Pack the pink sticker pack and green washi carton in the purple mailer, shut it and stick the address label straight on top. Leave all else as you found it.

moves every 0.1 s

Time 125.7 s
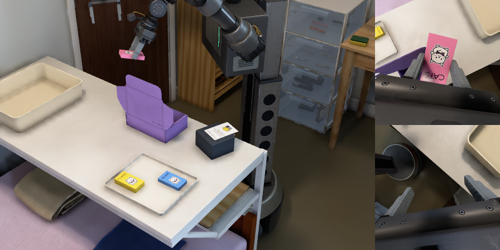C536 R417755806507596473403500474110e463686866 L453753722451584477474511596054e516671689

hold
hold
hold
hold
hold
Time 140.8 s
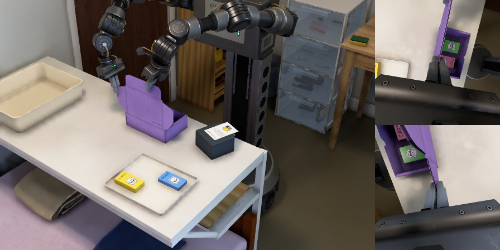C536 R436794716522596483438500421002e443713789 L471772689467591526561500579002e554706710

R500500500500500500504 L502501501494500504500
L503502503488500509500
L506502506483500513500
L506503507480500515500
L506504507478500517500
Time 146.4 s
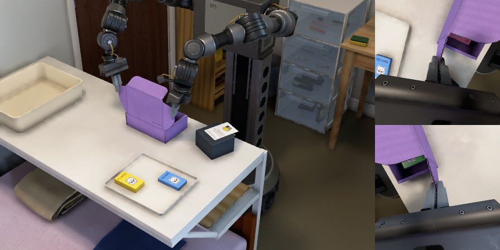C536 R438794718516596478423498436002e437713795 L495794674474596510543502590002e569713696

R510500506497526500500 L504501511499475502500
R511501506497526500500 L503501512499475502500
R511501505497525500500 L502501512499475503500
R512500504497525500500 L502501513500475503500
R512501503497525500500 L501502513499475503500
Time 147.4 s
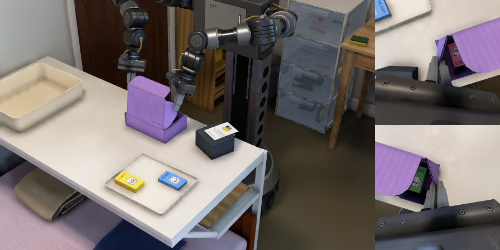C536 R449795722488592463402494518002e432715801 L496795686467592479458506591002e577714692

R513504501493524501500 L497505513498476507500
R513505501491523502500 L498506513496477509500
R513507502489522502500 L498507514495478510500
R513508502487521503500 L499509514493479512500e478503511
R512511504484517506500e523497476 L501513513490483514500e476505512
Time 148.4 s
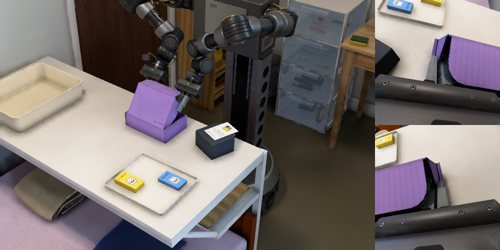C536 R460805727452561437421501562002e455716777 L498805697451561437421499561012e554718705

hold
R500500500500500501500 L502500501
L506498506e494490509
L511495512e488481518
L513493516e484476525
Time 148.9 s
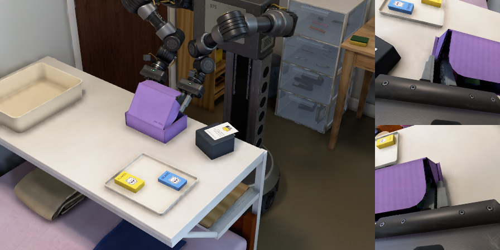C536 R460805727451561437421500561002e456715777 L500804699451560437421500561014e551715709

L515491516500500500500e485475527
L521480512503498502500e499469518
L525468508508495506500e517457509
L518463506517489513500e536456494
L505466508524484518534
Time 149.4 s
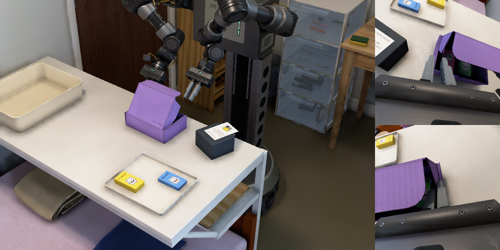C536 R460805727451561437421500561002e456715776 L509793705450563440418486555014e554697716

L490471508529481520500
L479475508530480520500
L472478507530480519500
L469481507530479518500
L467486505531479517500e516507486
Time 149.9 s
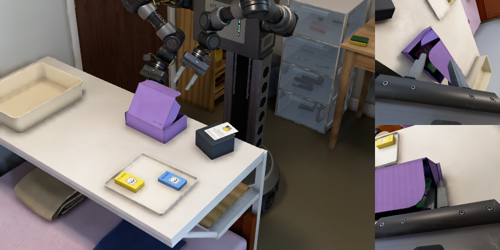C536 R460805727451561437421500561002e456715776 L500781709446572456419442506048e571692706

L466490503531479516500
L465494501531478514500
L463498500530478513500
L460500499527480511500
L460501498522484508500
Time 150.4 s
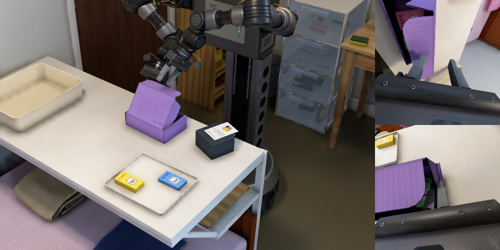C536 R460805727451561437421500561002e456715776 L482778709441577474442438447048e572701700

L472506498513491505500
L487512498
R500500500 L498514499
L500511499
L500506500
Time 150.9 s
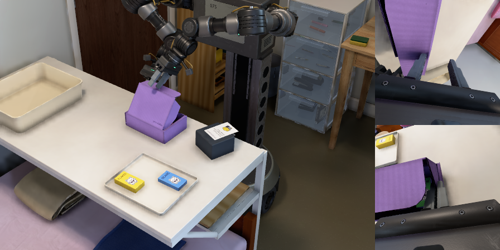C536 R460805727451561437421500562002e456715776 L474782708440577478450442435048e568708698

L500504500
hold
hold
hold
R500499500500500500512
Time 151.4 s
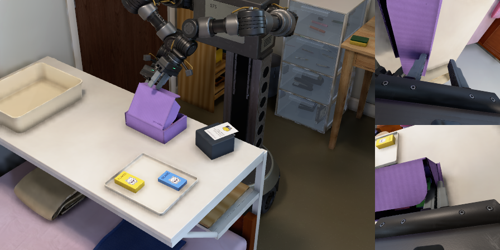C536 R460805727451560437421500561002e456715776 L474783708440577478450442435048e568708698

hold
hold
hold
R502499502
R506497509e516489494
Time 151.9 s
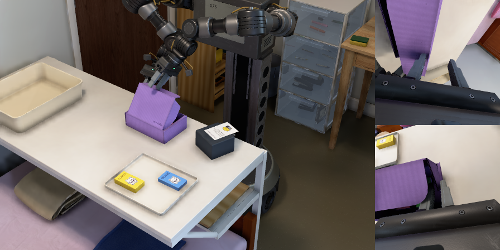C536 R460805727451560437421500562014e456715776 L474783708440577478450443435048e568708698

R510495515e528481490
R512494518500500500500e536477488 L500501500500500500500
R505492520e527478494
R487487527501500499500
R470483530502500497500e448481541 L501502501
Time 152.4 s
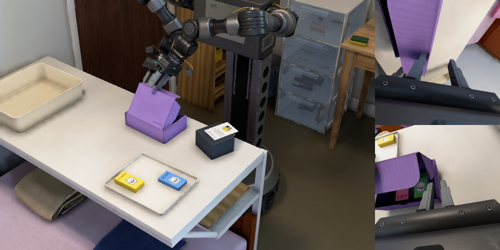C536 R461800738452561437421500561014e466705774 L474783708440577479450443435048e568708698

R462482524504499493500 L503505504499500500500e500498501
R463484515506498491500 L504508508498500500500
R468484494507497489500e424513584 L506510509497500502500
R472486474508496488540e446522564 L508511509496500503500
R476489458508495488540e470520535 L508512508496500503500
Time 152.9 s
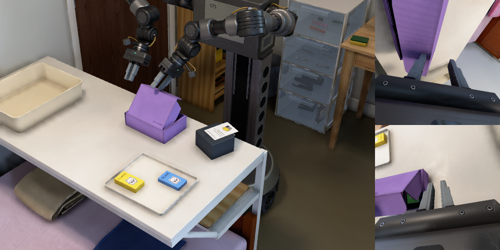C536 R445793739463573443420506559014e431706810 L476786712438575476452439437048e568709698

R481492450507495488540e491512507 L508513508496500503500
R488496447507496487540 L507514508496501503500
R493499446507496487540 L507514507496501502500
R504507448508496487540 L506512506496500502500
R515516451508496488533 L505510504496500503500
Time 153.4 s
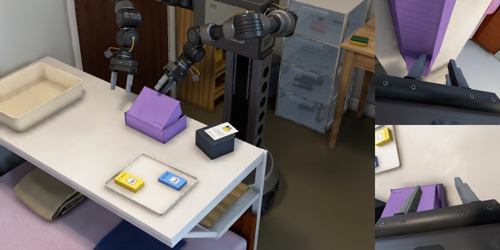C536 R440792712487587452418518554079e432712804 L480793716434569471455432442048e565712699

R528524457507496488500 L503507503497500502500
R536529464506496490500
R539531470504498493500
R538532473
R528533477e522521474 L502502502499500501500
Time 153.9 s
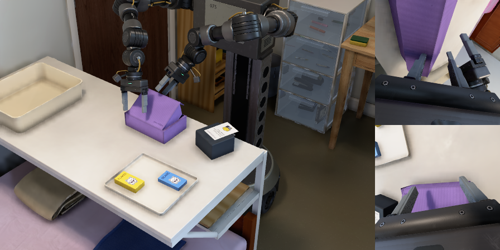C536 R457807695500591459419524553090e444724784 L480794717433568469456431443048e564713699

R515535482 L504503505
R504534487 L505504507499500501500
R502531489 L505504507
R503521495 L505505507
R505512501 L506505507
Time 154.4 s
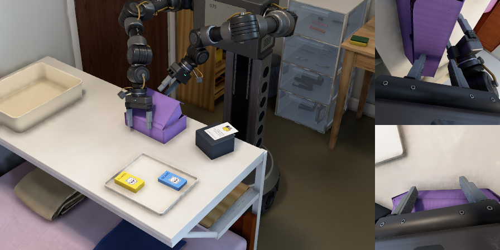C536 R459821690500591459419524553090e451734776 L483796720432567469457429444048e562714700

R504504503 L504507504
L500509501
L497512497
L496512495e498508499
L496511494e499509498
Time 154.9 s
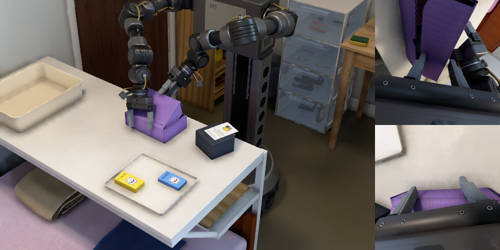C536 R460821690500591458419524553090e450735776 L483800720432567469457429444048e561718699

L496510495499500500495e499509498
L496510495
L497509495500500500494
L498510496500500500496
L499510498500500500497
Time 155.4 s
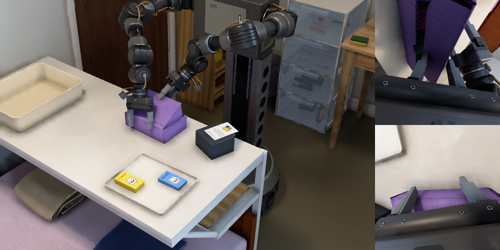C536 R460821690500591458419524553090e450735776 L481805718432566468457429444040e561722698

L500511500500500500497
L501511501
L501511501
L501511501
hold
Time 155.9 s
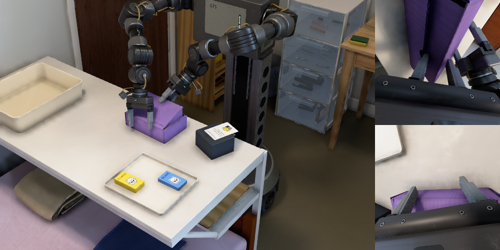C536 R460821690500591458419524553090e450735776 L482809718432566468457429444038e560726697

hold
L499501499
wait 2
L504501506501500499514
L508501513502500498526
L508504515503500498500e493495506
L505507510504500497524e496499503
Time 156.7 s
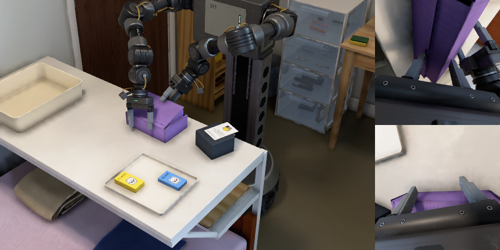C536 R460822690500591458419524553090e450735776 L484811722433568470455431443060e558726699

L504510506505500496500
L504512504507500495500
L504514503507500494500
L503514503507500495500
L502514502506500496500
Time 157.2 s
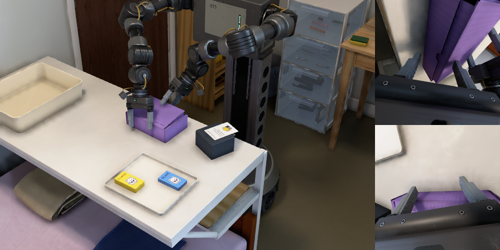C536 R460822690500591458419524553090e450735776 L486816724438575476451440437070e560729697

L501513501505500496500
L500510500
L500507499
L500504500
hold
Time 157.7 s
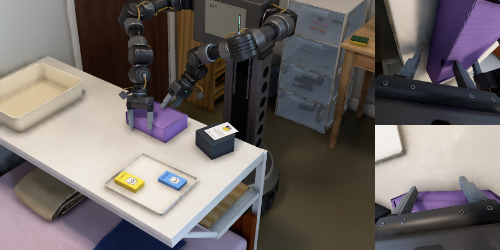C536 R460821691500591458419524553090e450735776 L486820725441578480449445434070e560732696

hold
hold
R502483503 L511483496e509482497
R505466507500500500494 L523465492501501500494e525466491
R507455509502501502500 L535456485500504503500
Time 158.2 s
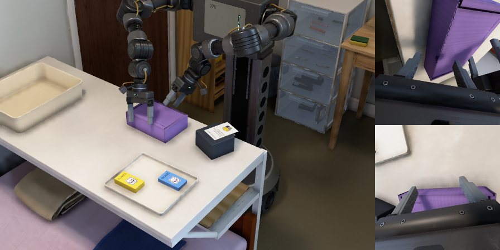C536 R461816691500591458419524553090e449730778 L490814723441579481448445434070e564725695

R511456511506501504500 L542465481500509505500
R512457510510503506494 L546478474500511507494
R512459509512504508500 L548489469500512507500
R513459510513505508494 L549495469499512508494
R513461511512504508500 L548494470498511508500e602528492
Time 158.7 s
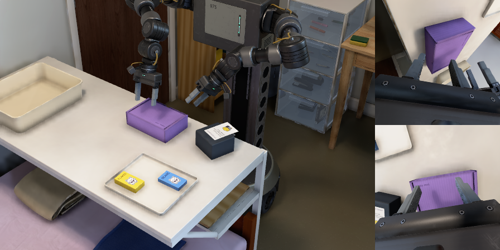C536 R467792697488596475420506560074e460714774 L515804709430571492444438445052e607729681

R509474509508503505494 L548494470498511509494e599525504
R504489504 L548494470498511509500e594521514
R499499501501500500494 L548495468497511509494
R499501499500500500500 L547495468497510509500
L548495468497510509494
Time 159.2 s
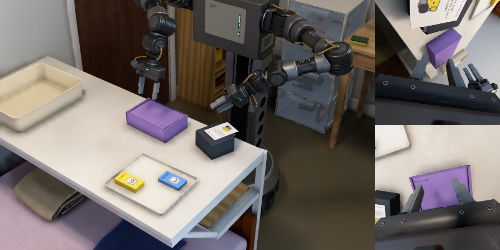C536 R468788698484597480421500562062e467709772 L539801693419559503445428458034e651739687

L549494469497509510500
L549494470496509510500
L548495469496509510500
R499500500500500500497 L548495469497508509500
L545495471498506508500
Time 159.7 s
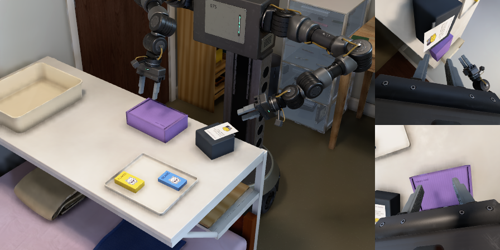C536 R469788698484597480421500562060e468709772 L563798677412546512453417470034e674744702

L529496482498504505497
L512498493
L500500500
hold
hold
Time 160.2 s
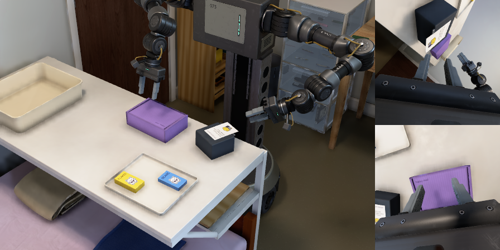C536 R468788698484597480421500562059e468709772 L568797674411543514455415473031e678744705

hold
hold
L492513506497500506500
L484527512494500511500e490510491
L480535516492500514500e484515487
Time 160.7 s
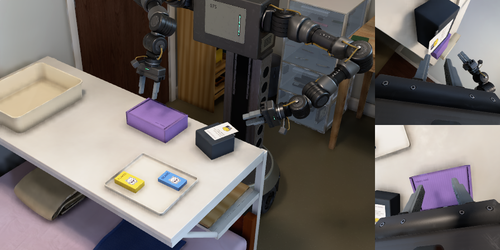C536 R469788699484597479421500562059e468709772 L564804677407535512463410477031e676746703

L480532514492500514500e478519484
L480522508494499510500
L480510501497499505500
L481502497
L483500496500500500494
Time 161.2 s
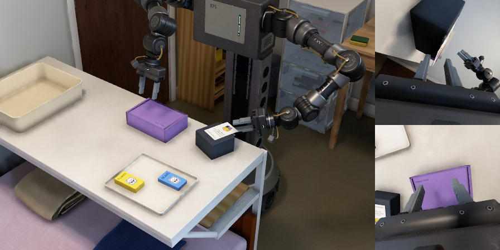C536 R469788698484597480421500562059e468709772 L555811679404525510474405483031e667752697

L489499497
L494499498
hold
L500500501500500500494
hold
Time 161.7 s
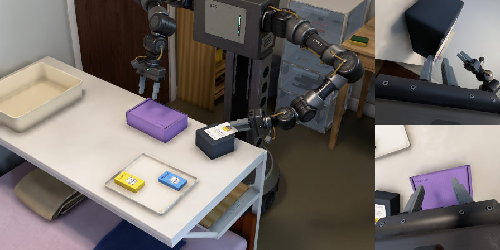C536 R469788698484597480421500562059e468709772 L552811678404525510474405483019e664753695

L500500500500500500494
L500500500
L500500500500500500496
hold
L500500500500500500497
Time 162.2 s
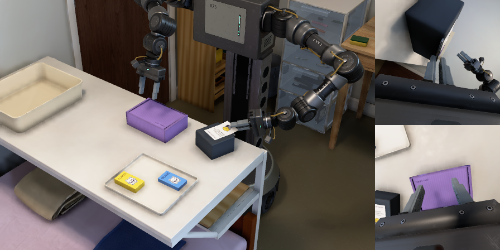C536 R469788698484597480421500562059e468709772 L552811678404525510474405483002e664753695

hold
L500500501500500500497
hold
L500499501501500498500
L500495501502500497500
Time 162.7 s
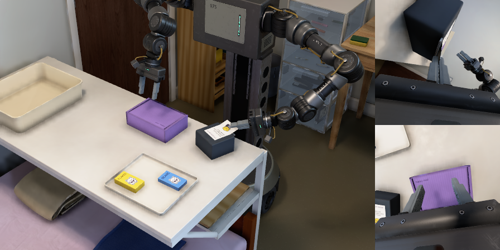C536 R469788698484597480421500562059e468709772 L552810678404526510473405483000e665753695

L499489500
L499483500499500502500
L499477499497500504500
L498473502497500504500
L492468512498498503500
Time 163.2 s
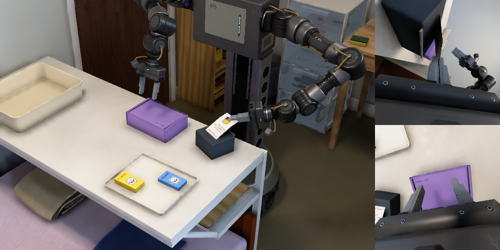C536 R469788698484597480421500562059e468709772 L552800679403523509476404485000e668750697

L483466525499496501500
L471474535499495501500e494494495
L461486539498494501500e478501485
L453497537498493501500e462507476
L448503533499492501500
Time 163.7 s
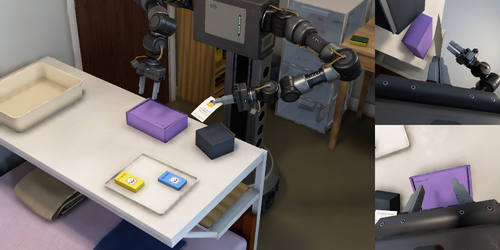C536 R469788699484597480421500562059e468709772 L534792695402521499479403485000e661749693

L446506528499492501500
L445509524499492501500
L444510521498492502500
L443511520498492503500e427537490
L443511519498492503500
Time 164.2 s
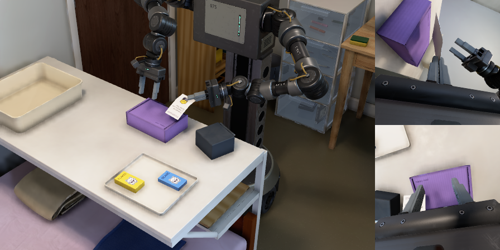C536 R469788698484597480421500562059e468709772 L509796706403519487484403485000e629764683

L442510519498492503500
L443510519498492502500
L447510518498493502500e436533517
L465506512
L485502504
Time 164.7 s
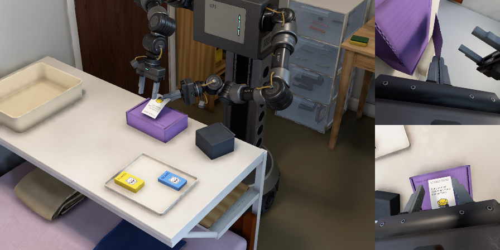C536 R468788699484597479421500562059e468709772 L483801715404515475488402486000e598780688

hold
hold
hold
hold
hold
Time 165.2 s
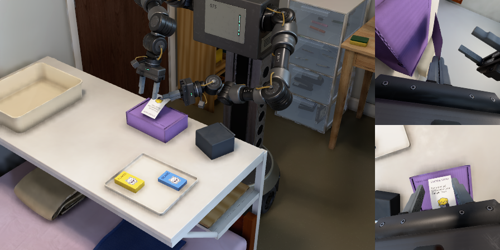C536 R468788698484597480421500562059e468709772 L483801715404515475489402486000e597780689

L499500499
hold
hold
hold
L500508501500500501500
R500503501500500500494 L501516501500499501500
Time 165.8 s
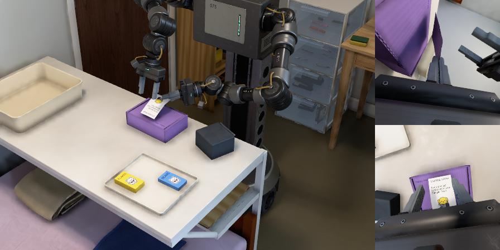C536 R468788698484597480421500562059e468709772 L483801715404514475489402486000e597781689

R500522501 L501519502500499500500
R499543501500501500500 L501514502501500499500
R499556501500501500494e495530492 L501513502503500498500
R499555500500501500500e497531492 L501512501504500497500
R501541500500501500494 L502509502504500497500
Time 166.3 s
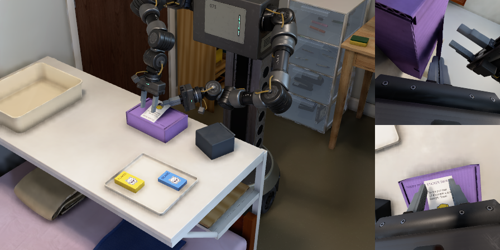C536 R468807699484597480422500562047e465720769 L483809716405517475487402483000e598785691

R501527501 L502505502503500497500
R500515500500500500494 L501503502502500498500
R499509501
R499504500500500500494 L500500500
R499504500
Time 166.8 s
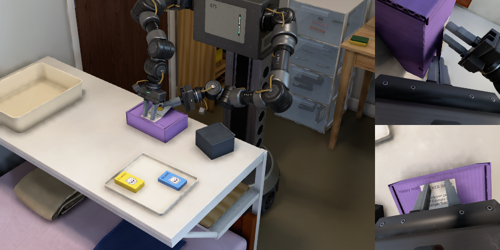C536 R469815699484597480422500563031e465725768 L484811716405520476485403480000e598784691

hold
hold
R499504500 L500500500500500500514
hold
hold
hold
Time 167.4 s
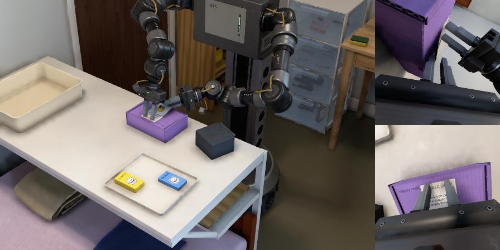C536 R469815699484597480422500563030e465725768 L484811716405520476485403480013e598784691

hold
hold
L501500500
L501500501
L503500504
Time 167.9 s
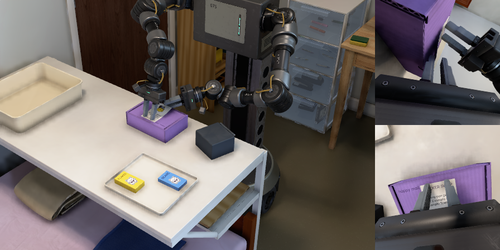C536 R469815699484597480422500563030e465725768 L484810716405520476485403480014e598784691

L506501508
L510501512e502507503
L512500516
L519495508501500500500
L531487491501500499500
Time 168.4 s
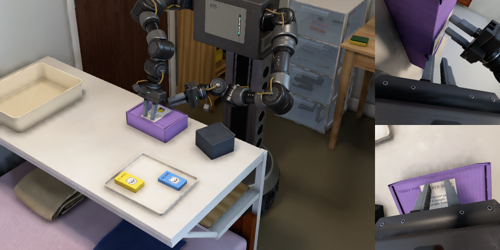C536 R469815699484597480422500563030e465725768 L490810722405521476484403480014e600788692

R500501501 L540480475502500498500e545466480
R501496502 L542478468504500497500e550449476
R507493510 L540477466506500496540
R517494523 L538477465506500495540
R520499526 L537476465506500495540
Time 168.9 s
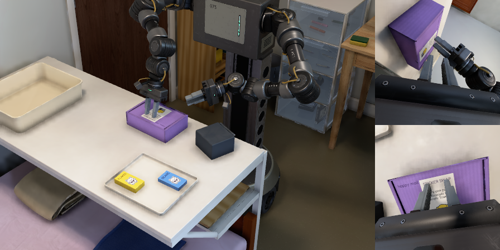C536 R470813701484597480422500563029e463723770 L508801709406526477480405474019e624765683

R514507518 L538476463507500495540e552436500
R505509507 L530483471506500495540
R501507502 L515492483503500497540
R500500501 L503499495501500499540
R501495502
